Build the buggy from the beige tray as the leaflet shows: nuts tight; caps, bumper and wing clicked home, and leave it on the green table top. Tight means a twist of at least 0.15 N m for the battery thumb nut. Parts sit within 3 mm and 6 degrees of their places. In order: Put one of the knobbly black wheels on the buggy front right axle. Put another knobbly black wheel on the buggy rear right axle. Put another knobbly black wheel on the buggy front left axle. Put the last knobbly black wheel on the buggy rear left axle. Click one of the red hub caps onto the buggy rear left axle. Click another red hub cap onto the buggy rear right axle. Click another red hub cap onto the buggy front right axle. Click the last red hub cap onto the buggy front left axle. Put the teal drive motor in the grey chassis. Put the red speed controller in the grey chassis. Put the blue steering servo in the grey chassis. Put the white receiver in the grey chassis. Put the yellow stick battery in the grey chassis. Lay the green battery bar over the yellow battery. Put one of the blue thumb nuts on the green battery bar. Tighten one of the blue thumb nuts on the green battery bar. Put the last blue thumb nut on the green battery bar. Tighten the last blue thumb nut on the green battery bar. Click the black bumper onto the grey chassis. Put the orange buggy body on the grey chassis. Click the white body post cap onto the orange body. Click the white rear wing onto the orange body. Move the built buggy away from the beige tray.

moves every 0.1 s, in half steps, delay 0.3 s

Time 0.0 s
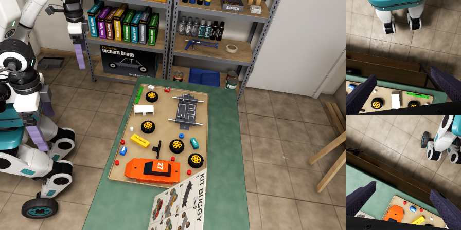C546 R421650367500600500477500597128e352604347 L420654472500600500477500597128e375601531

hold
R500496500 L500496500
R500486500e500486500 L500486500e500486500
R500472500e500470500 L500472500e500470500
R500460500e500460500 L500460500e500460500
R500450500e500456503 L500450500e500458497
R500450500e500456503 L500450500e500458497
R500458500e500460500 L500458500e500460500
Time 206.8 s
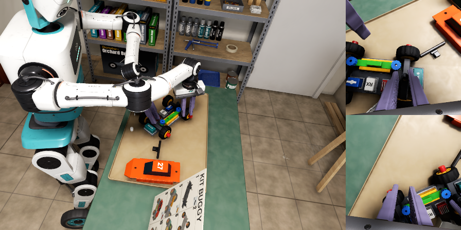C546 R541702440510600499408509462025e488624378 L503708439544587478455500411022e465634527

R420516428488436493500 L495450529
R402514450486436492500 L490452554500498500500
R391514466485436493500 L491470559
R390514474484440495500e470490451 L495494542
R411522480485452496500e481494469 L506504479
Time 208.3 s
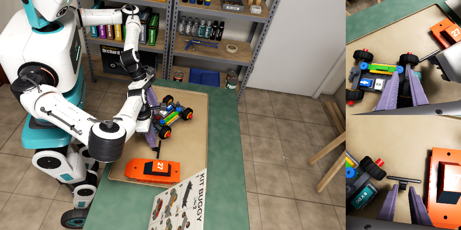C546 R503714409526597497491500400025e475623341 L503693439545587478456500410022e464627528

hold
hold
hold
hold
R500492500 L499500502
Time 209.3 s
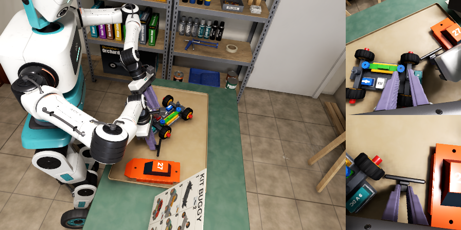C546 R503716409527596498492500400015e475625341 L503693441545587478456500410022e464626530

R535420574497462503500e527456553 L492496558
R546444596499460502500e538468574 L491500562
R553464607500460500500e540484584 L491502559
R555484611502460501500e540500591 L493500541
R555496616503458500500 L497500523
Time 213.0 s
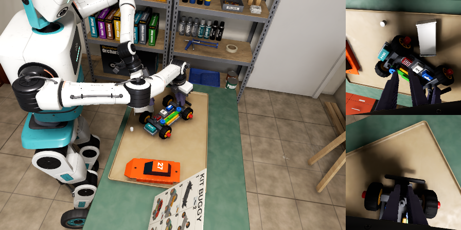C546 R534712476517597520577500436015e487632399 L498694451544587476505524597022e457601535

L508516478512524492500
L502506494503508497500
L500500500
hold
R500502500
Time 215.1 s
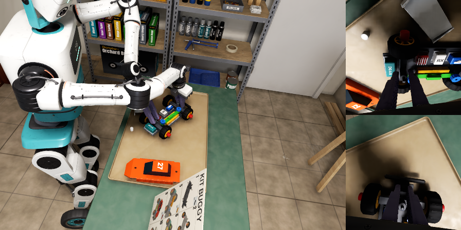C546 R534717477517597520577500436015e486635400 L502709439544586475550500587016e465607516

hold
R497514497 L500504500
R495528496499500502500 L500506500
R493540492 L500510500
R492552491496498505500
R490554490 L500512500
R489548491
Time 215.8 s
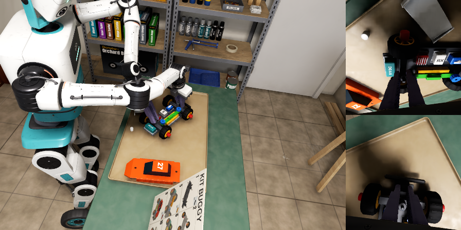C546 R534717477517596521577500436015e486635399 L502709439544586475549500587015e465607516

R492534494 L500508500
R497516497495500506500 L500506500
R498502499496500505500 L500502500
R500492500497500503500 L500500500
R500490500
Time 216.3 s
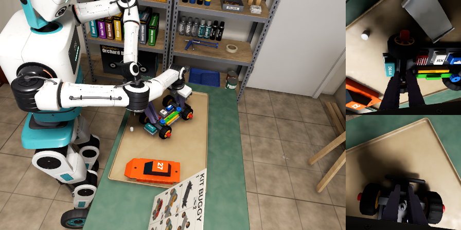C546 R534717477518596522577500436015e487635398 L502709439545586475549500587015e465608516

hold
hold
hold
hold
hold
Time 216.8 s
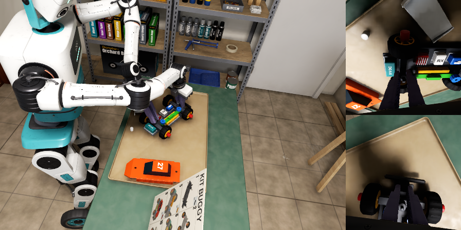C546 R534717477517596520577500436015e487635399 L502709439544586475549500587015e465607516

hold
R498496499
hold
hold
hold
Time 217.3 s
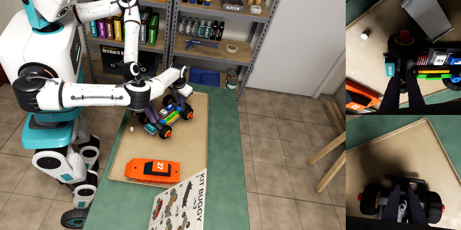C546 R534717477517596521577500436015e487634399 L502709439544586476549499587015e465607516

hold
R498502499
R498506499499500502510 L500500500499502502510
R497504500500500500507 L500500500499502502507
R497502500500498500500
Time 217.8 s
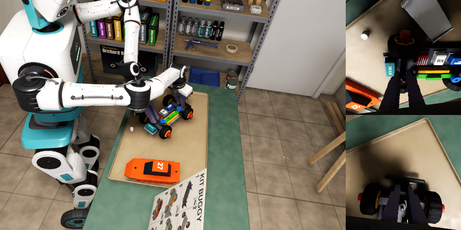C546 R534716477517596521577500436015e487634399 L502709439544586476549499587015e465607516

hold
R500496500500500500540 L497494500502500501500
R500464500500500500540 L497466500502496504500
R500428497498496499540 L490442500502492510500
R498408490495480496527 L464456497507482526500
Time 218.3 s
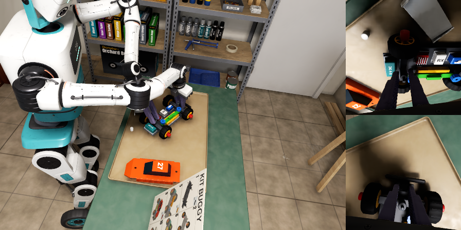C546 R534717477517597520577500436022e486635399 L502709439543586474550501587022e465607516

R493410479490462497500 L434488493510470542500
R486440447485446496500 L409522486514464550503
R475476416484436495500 L396546486518462551500e516532436
R471500392484432495500 L410554487517468539500e513536439
R469510382485430496500e493486394 L438550491513478526500
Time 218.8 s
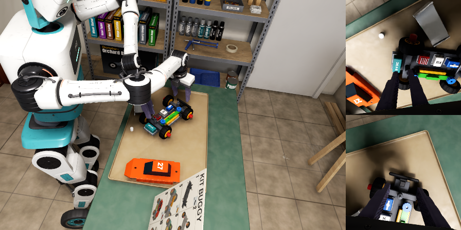C546 R533697473515597518588495453062e488623392 L492701438525596486533505594022e464601510

R467512381484428497500e484488395 L468530498507488513500
R467512381484428497500 L490510500
R466514380486430499500
R466514380487430500500
R467514381486430502500
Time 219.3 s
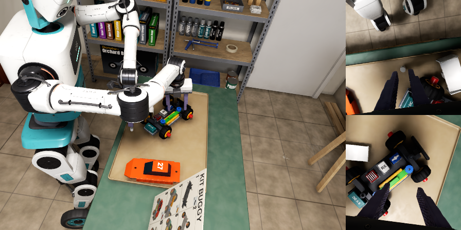C546 R526697446511598514598487512064e487620370 L475712435500600500511500599025e466607500

R467514381486428502500
R467512381488428503500
R466512380489430504500
R467512381490430502500e440504428
R469514388492432504500e441500440
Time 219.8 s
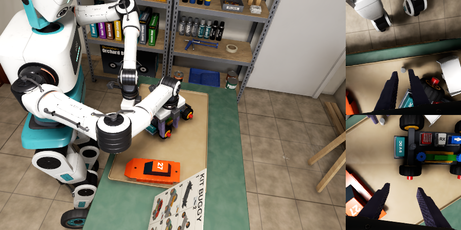C546 R517700414506600507568490573064e477621344 L475712435500600500511500599025e466608500

R476522412492444504500
R482528439495462503500
R491520470496480502500
hold
R500500500
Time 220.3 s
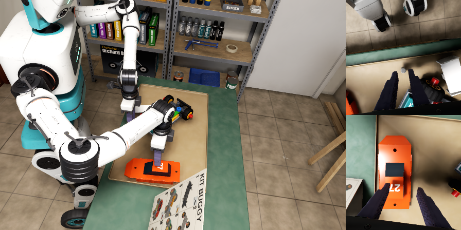C546 R509704383501600502513498599064e461623325 L475712435500600500511500599025e466608500

hold
R500504500
R500522500
R500542500
R501546498
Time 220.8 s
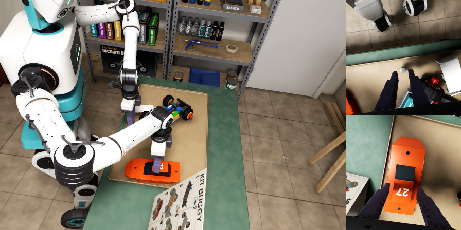C546 R508707379500600500504500600064e459624324 L475712435500600500511500599025e466608500

R500538500500502500497
R500520500
R500506500
R500500500500498500497
hold
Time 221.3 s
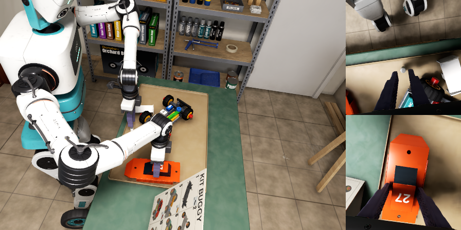C546 R508716379500600500505500600064e461627325 L475712435500600500511500599025e466608500

R500500500500500500497
hold
R500500500500500500497
hold
R500500500500500500497
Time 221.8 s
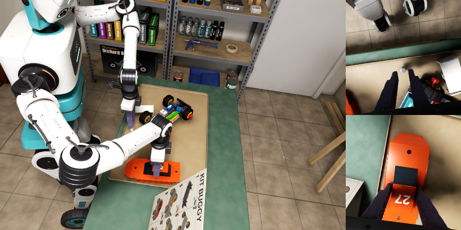C546 R508716379500600500504500600055e461627325 L475712435500600500511500599025e466608500

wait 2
R499494502500502500500
R501462508500514500500
R502428520500528500500
R505406542500552500500
R507402562502574501500e530462529
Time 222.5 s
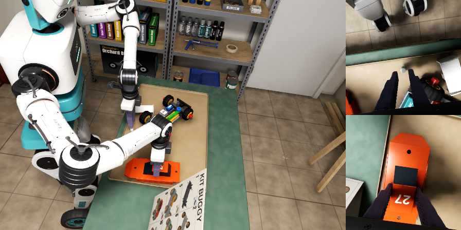C546 R508716379500600500505500600051e461627325 L475712435500600500511500599025e466608500

R510412577502584501500e540456543
R511428588500588500500e549460557
R513456602499588502500e556470574
R513480615500588500500e561480590
R514496624500590500500e556486596
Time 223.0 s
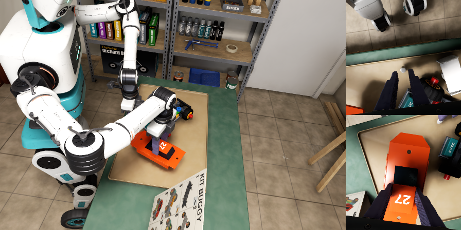C546 R509693392500600501556499583051e466618331 L475712435500600500511500599025e466607500

R514500627503590500500e550488604
R515502625501588498500e540488609
R515508622501588498500
R514520617501588498500
R513534602501582498500
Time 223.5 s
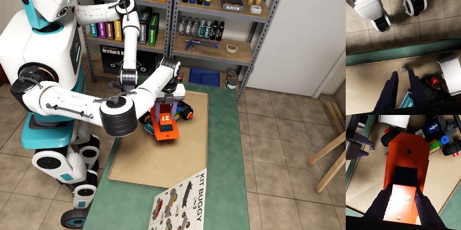C546 R512687424500600500599500513051e482612356 L475712435500600500511500599025e466608500

R509552569501560498500
R505558535501538498500
R502540510501518498500
R503514500
hold
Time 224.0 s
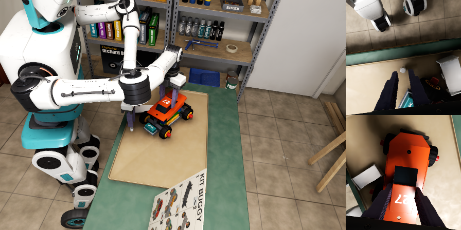C546 R515696454499600499580500440051e488617386 L475712435500600500511500599025e466608500

hold
R500508500
R501516498
R500522500502500501500
R500522500
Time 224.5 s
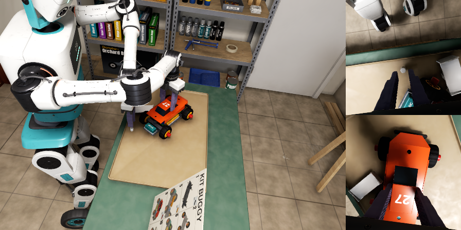C546 R515699454500600500577500436051e488617386 L475712435500600500511500599025e466608500

hold
R501504498
R500500500
hold
R500498500500500500490 L500504500
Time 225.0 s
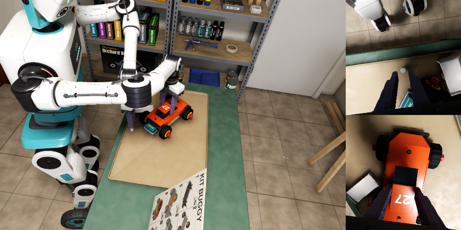C546 R515704454499600500577501436051e488620386 L475712435500600500511500599025e466608500

R500498500500500500490 L500526500
R500500500500500500490 L500548500
R500504500 L498550499
R501508498500500500512 L498542499500500500475
L500524500
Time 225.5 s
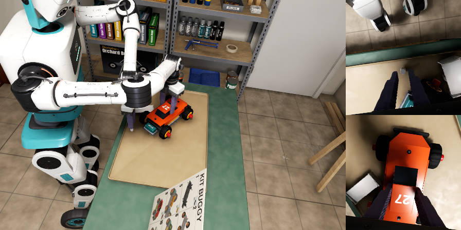C546 R515704454499600500577501436051e488620386 L475718435500600500511500599025e467611499

R500502500
hold
R500494500500500500540
R500460500500500500540
R501424496500500500524 L500496500
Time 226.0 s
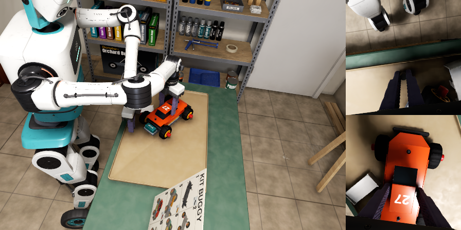C546 R516705454500600500577501436063e488621386 L475723435500600500511500599013e467615497

R502414476 L503482503500496500500
R506424448 L506466505500494500500
R512446415 L509458505500492500500
R515466389e481478408 L511452509500490500500
R516478377e474484402 L523430513500480500500
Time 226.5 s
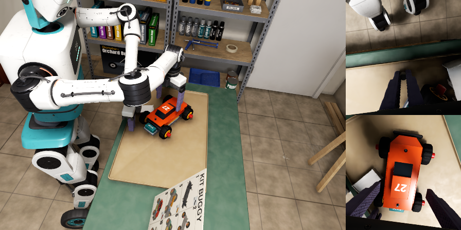C546 R516690450500600500577500436108e487614383 L475720435500600500509500600013e467614498

R516482382 L537408524500468500500
R512498405 L543400529499464502500e483446537
R509512435 L549406532500462503500
R504512467 L563432540502462501500
R502506488498500499500 L577462551500462500500
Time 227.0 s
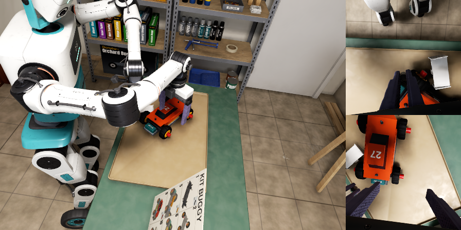C546 R521681420500600501577501436108e482609358 L482701440501600500489501599013e465604505

L589484559500462500500
L596498562501462498500
L598506563501462498500
L596512562501462498500e510528498
L592528561501464498500e513536487
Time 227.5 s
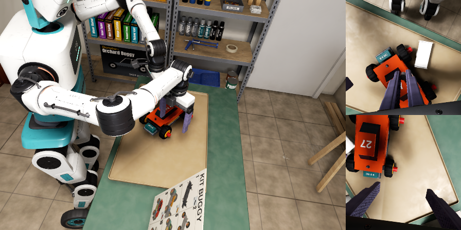C546 R521683414500600500577500436108e479610351 L502688453499600499454500589013e463599513

L584542552501466498500
L562554537501474498500
L540554524501484496500
L520532511501492496500
L506510502
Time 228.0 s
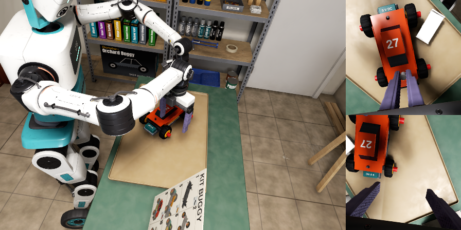C546 R521683414500600500577500436108e479610352 L526695469498600500427499568013e466609512

L500500500500500500500
hold
L500502500
L500508497
L500514497
L498516499
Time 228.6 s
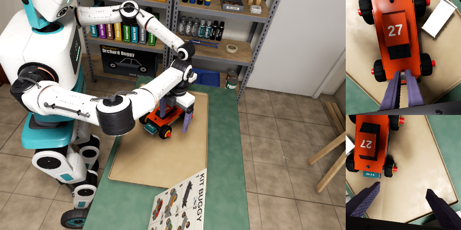C546 R521683414500600500577500436108e479610352 L530701472500600500423500564013e467615510

L500514500
L500514500
L500514500
hold
hold
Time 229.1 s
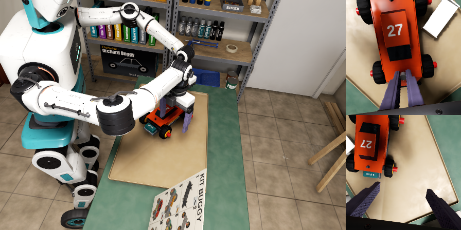C546 R521683414500600500577500436108e479610352 L530704471500600500423500564013e468618509

hold
L497512500
L496522499
L493532499500500503500
L492538501
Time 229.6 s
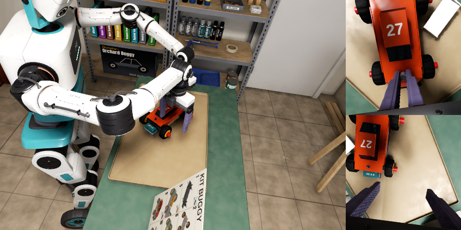C546 R521683414500600500577500436108e479610352 L530705471500600500423500564013e468618509

L492538501
hold
L494526501
L497514500
L499502502
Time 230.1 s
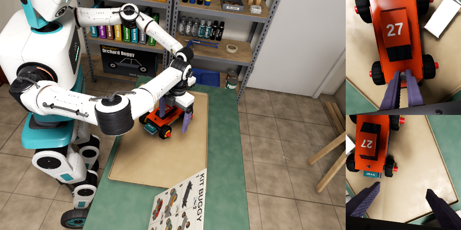C546 R521683414501600500577500436108e479610352 L529706471501600500423501564013e468619509

L499492502500500500500
L500490500
hold
hold
hold
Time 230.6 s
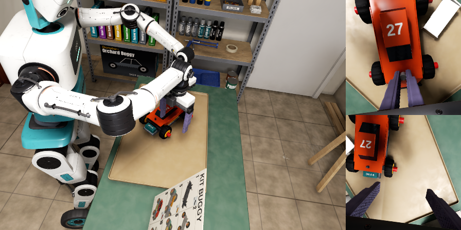C546 R521684414500600500577500436108e479610352 L529705471500600500423500564013e468618510

hold
hold
hold
hold
hold
